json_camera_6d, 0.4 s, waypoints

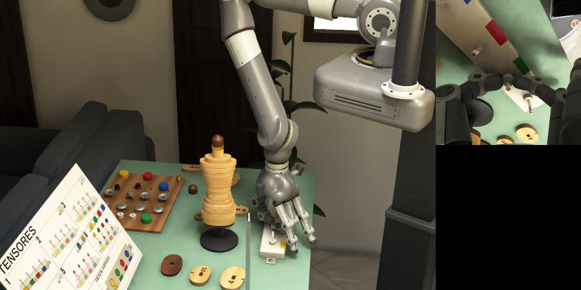R 153 218 1656, 2 89 45, 64 34 -69, 12, tips 0 -20 158, 30 109 170, 0 16 160, -30 99 174. Base. Camera 981, -1 -89 -45
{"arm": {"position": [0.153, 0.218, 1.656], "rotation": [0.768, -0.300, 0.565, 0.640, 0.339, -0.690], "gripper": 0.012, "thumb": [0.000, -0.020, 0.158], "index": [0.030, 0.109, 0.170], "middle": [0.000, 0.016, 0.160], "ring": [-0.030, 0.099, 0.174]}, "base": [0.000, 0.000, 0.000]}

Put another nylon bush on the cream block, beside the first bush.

{"arm": {"position": [0.153, 0.226, 1.660], "rotation": [0.769, -0.299, 0.565, 0.640, 0.339, -0.690], "gripper": 0.000, "thumb": [0.000, -0.017, 0.157], "index": [0.030, 0.111, 0.168], "middle": [0.000, 0.012, 0.159], "ring": [-0.030, 0.100, 0.174]}, "base": [0.000, 0.000, 0.000]}
